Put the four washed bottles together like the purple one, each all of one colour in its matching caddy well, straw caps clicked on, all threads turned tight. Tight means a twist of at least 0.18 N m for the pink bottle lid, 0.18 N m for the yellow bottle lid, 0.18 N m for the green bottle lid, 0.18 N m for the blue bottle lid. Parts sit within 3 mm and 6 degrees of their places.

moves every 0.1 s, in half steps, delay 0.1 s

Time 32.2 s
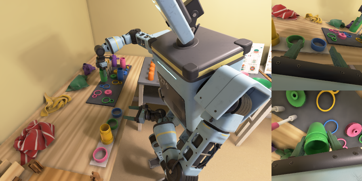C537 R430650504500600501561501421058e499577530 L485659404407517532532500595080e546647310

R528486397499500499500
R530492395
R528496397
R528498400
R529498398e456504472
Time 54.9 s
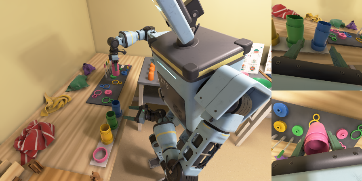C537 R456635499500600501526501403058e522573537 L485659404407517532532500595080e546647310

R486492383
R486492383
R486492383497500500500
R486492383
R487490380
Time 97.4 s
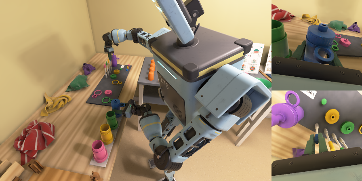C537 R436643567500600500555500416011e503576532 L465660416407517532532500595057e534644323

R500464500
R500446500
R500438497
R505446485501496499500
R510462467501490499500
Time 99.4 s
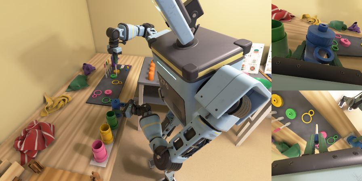C537 R461615491500600501573501432011e522568537 L465660416407517532532500595057e534645323

R518486395499492499500
R516488395499490499500
R513488394499490499500
R508488396499492499500e395520449
R506486395499492499500
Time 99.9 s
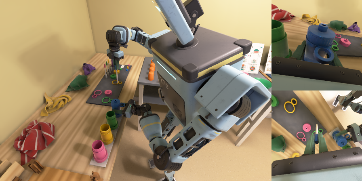C537 R465611458500600500579500439011e494574527 L465660416407517532532500595057e534645323

R503486395500492500500
R501490394499492501500
R499490394499492501500
R500490395499494499500e423486405
R499494404499494499500e442466415
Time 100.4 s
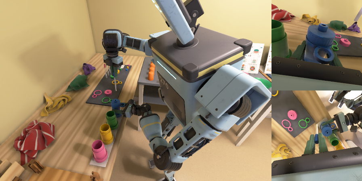C537 R466608431500600501583500444011e471577507 L465660416407517532532500595057e534644323

R499496418499492501500e457468428
R500504443499492501500e473486449
R502512469499494499500
R499516487499496499500
R500520497
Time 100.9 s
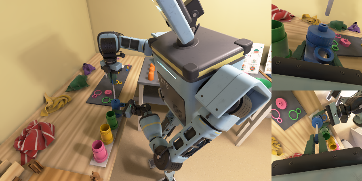C537 R466609415501600500586499449011e461572490 L465660416407518532532500595057e534644323

R500512500
hold
hold
R501504501
R504510502
R504512502
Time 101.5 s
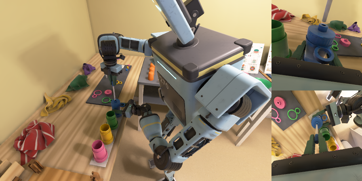C537 R466612415501600500586500450011e461574490 L465660416407517532532500595057e534644323

R501510501
R500506500
hold
hold
R500516500
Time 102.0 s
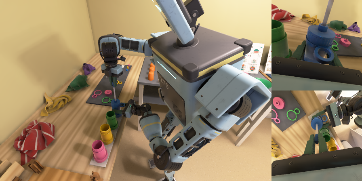C537 R466614415500600500586500450011e461575490 L465660416407517532532500595057e534644323

R500534500
R500550500
R501562499
R503568500
R501566501499500501500
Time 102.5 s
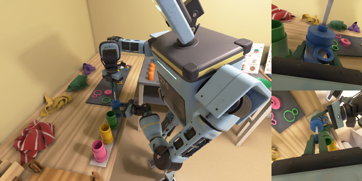C537 R466627415501600501586500450011e462582491 L465660416407517532532500595057e534644323

R501558501
R500550500e504516504
R500536500
R500522500
hold
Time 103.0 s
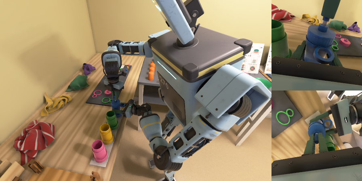C537 R466640415500600500586500450011e463587492 L465660416407517532532500595057e534644323

R500502500
hold
hold
R500500500500500500517
hold
hold
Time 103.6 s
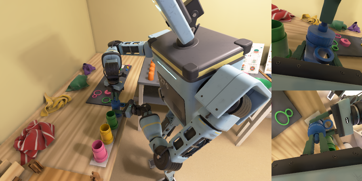C537 R466641415500600500586500450023e463587492 L465660416407518532532500595057e534644323

hold
R500490500
R500476500
R500464503
R500462508
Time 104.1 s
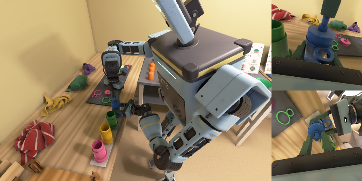C537 R466636415500600500586500450028e462585492 L465660416407518532532500595057e534644323

R498472528
R494486556
R494498583
R493508597
R493512603
